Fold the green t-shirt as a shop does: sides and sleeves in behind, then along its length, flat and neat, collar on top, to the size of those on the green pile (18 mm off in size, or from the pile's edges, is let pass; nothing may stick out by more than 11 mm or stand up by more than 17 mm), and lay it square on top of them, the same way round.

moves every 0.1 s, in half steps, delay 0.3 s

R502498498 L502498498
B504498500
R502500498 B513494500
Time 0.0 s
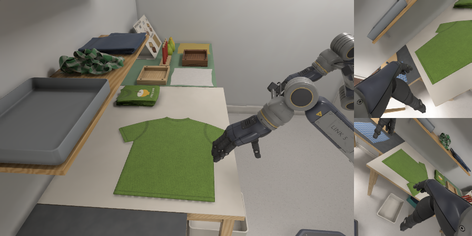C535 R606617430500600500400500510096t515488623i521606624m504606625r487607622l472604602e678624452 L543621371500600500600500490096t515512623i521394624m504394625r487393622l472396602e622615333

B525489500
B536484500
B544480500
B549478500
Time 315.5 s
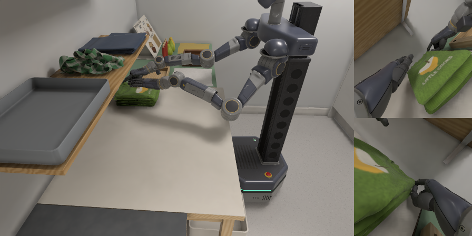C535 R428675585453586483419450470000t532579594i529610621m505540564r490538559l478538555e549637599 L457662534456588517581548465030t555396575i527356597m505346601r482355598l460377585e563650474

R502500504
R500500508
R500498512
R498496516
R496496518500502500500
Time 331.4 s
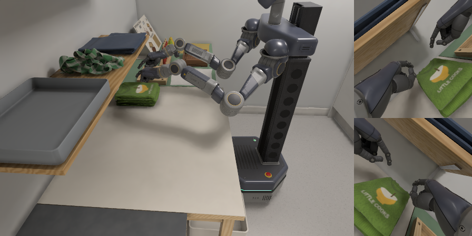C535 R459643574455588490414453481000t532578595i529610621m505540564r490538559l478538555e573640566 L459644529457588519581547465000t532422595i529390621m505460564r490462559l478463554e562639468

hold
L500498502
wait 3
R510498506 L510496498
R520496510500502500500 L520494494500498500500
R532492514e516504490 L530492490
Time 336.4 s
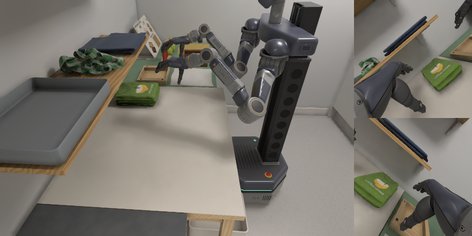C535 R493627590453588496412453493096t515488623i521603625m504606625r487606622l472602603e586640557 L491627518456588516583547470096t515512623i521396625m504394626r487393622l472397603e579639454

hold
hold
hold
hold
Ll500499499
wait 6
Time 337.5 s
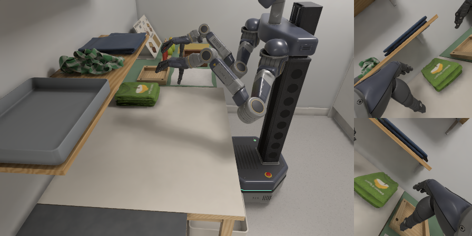C535 R493627590453588496412453493096t515488623i521603625m504606625r487606622l473601604e586640557 L491627518456588516583547470096t515512623i521396625m504394626r487393622l473399604e579639454

hold
hold
hold
hold
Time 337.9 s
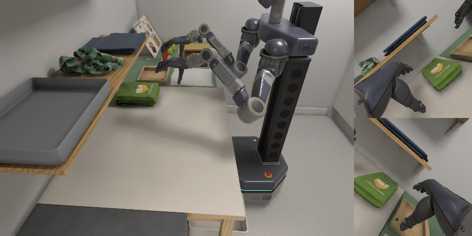C535 R493627590453588496412453493096t515488623i521603625m504606625r487606622l473601604e586640557 L491627518456588516583547470096t515512623i521396625m504394626r487393622l473399604e579639454

hold
hold
hold
hold
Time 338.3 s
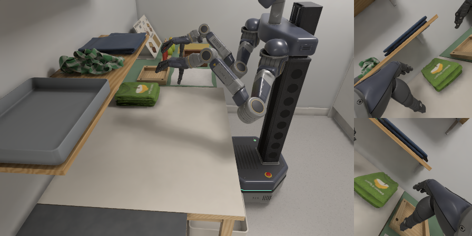C535 R493627590453588496412453493096t515488623i521603625m504606625r487606622l473601604e586640557 L491627518456588516583547470096t515512623i521396625m504394626r487393622l473399604e579639454

done
